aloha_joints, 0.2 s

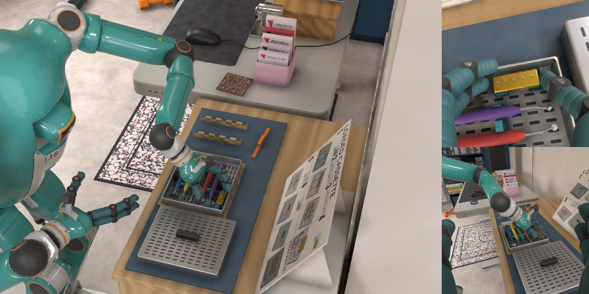R joints 23 46 26 121 124 -73 44, 402 -213 1046, 22 97 -7, 97 -22 -1, 126, tips 0 -75 146, 12 74 147, -12 74 147. L joints 80 45 -74 110 -156 80 -12, 568 85 781, 67 1 -74, -14 -98 -14, 48, tips 0 34 146, 12 -26 146, -12 -37 147. Torso joints 419. Base. Camera 967 -1088 2110, -24 69 -68, 95 32 0
[1.399, 0.784, -1.299, 1.912, -2.725, 1.401, -0.217, 0.38, 0.000, 0.034, 0.146, 0.012, -0.026, 0.146, -0.012, -0.037, 0.147, 0.400, 0.802, 0.454, 2.106, 2.165, -1.268, 0.767, 1.00, 0.000, -0.075, 0.146, 0.012, 0.074, 0.147, -0.012, 0.074, 0.147, 0.419, 0.000, 0.000, 0.000]

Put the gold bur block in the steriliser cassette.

[1.413, 0.814, -1.291, 2.005, -2.705, 1.462, -0.215, 0.38, 0.000, 0.031, 0.146, 0.012, -0.024, 0.147, -0.012, -0.033, 0.147, 0.400, 0.802, 0.454, 2.107, 2.165, -1.267, 0.768, 1.00, 0.000, -0.075, 0.146, 0.012, 0.074, 0.147, -0.012, 0.074, 0.147, 0.419, 0.000, 0.000, 0.000]
